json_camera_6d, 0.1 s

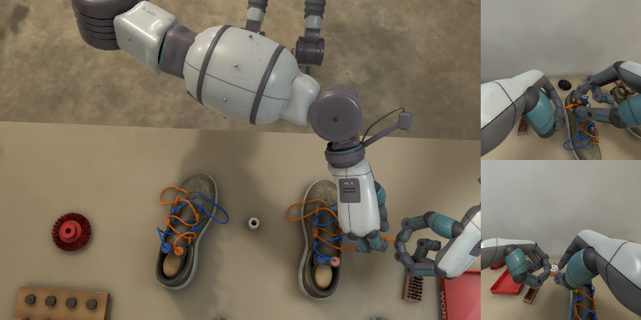R 257 134 784, 51 51 69, -26 86 -44, 3, tips 21 41 153, 24 75 155, 9 54 93. L 299 156 820, -63 1 78, 14 -98 13, 0, tips 23 -48 133, 28 -65 136, 9 -56 79. Base. Camera 1023, -1 -27 -96
{"right": {"position": [0.257, 0.134, 0.784], "rotation": [0.818, -0.046, -0.574, -0.261, 0.858, -0.442], "gripper": 0.003, "thumb": [0.021, 0.041, 0.153], "index": [0.024, 0.075, 0.155], "middle": [0.009, 0.054, 0.093]}, "left": {"position": [0.299, 0.156, 0.820], "rotation": [-0.764, -0.188, -0.617, 0.140, -0.982, 0.125], "gripper": 0.000, "thumb": [0.023, -0.048, 0.133], "index": [0.028, -0.065, 0.136], "middle": [0.009, -0.056, 0.079]}, "base": [0.000, 0.000, 0.000]}

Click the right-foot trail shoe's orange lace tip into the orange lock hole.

{"right": {"position": [0.259, 0.135, 0.786], "rotation": [0.819, -0.048, -0.572, -0.253, 0.864, -0.435], "gripper": 0.003, "thumb": [0.021, 0.041, 0.154], "index": [0.024, 0.075, 0.155], "middle": [0.009, 0.054, 0.093]}, "left": {"position": [0.300, 0.156, 0.820], "rotation": [-0.764, -0.188, -0.617, 0.140, -0.982, 0.125], "gripper": 0.000, "thumb": [0.024, -0.054, 0.131], "index": [0.028, -0.061, 0.134], "middle": [0.009, -0.056, 0.079]}, "base": [0.000, 0.000, 0.000]}
